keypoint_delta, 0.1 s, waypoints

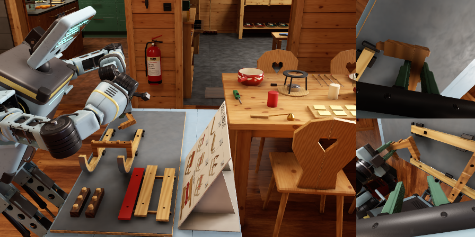R -239 561 1296, -24 72 65, 25 69 -68, 44. L -256 673 1533, 29 95 12, 89 -32 34, 20. Base. Camera 777, -1 42 91, 100 1 0

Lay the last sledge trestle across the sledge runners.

R499508506496494501497496504 L499482464521488437554482470 B500500501
